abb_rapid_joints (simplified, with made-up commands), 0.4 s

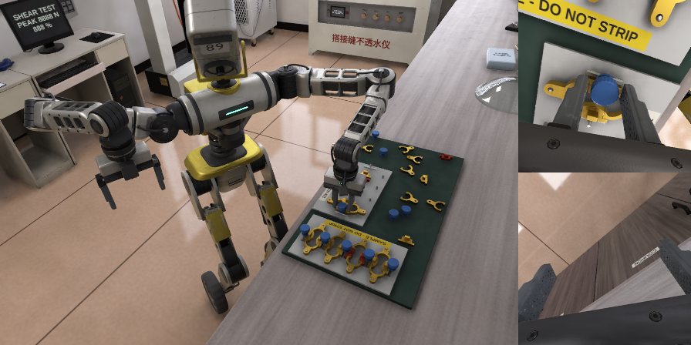R joints 12 114 13 117 -56 100 -149, 292 -362 297, 0 0 -100, 0 100 0, 110. L joints 96 46 -106 110 -90 77 7, 413 178 60, 0 0 -100, -83 -55 0, 35. Torso joints 361. Base. Camera 1043 -392 881, -70 34 -63, 49 87 -8
T_ROB_R: MoveAbsJ [12.2,114.4,13.3,117.4,-56.3,100.3,-149.2], v10, fine, tool0;
T_ROB_R: g_MoveTo 110.0;
T_ROB_L: MoveAbsJ [95.7,45.6,-106.1,109.8,-90.1,77.4,7.3], v10, fine, tool0;
T_ROB_L: g_MoveTo 35.2;
Set_torso [361.3];
Set_base [0.0,0.0,0.0];

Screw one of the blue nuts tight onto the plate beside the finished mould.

T_ROB_L: MoveAbsJ [96.7,45.4,-107.2,109.9,-89.7,76.8,62.2], v20, fine, tool0;
